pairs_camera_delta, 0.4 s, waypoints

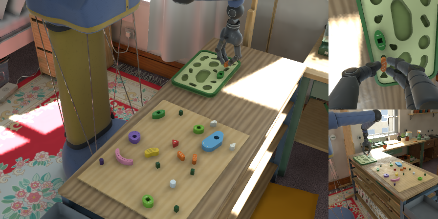R 304 -233 2073, -3 77 63, -72 -46 52, 11, tips 0 -16 176, 15 17 178, -15 17 178. Base. Camera 1185, 1 -78 -63

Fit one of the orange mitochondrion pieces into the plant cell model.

position x=+0 y=+6 z=+6 rotation rx=+0.1 ry=+0.1 rz=-0.2 grip=-11 thumb thumb_x=+0 thumb_y=+8 thumb_z=-3 index index_x=+0 index_y=-6 index_z=-2 middle middle_x=+0 middle_y=-7 middle_z=-2
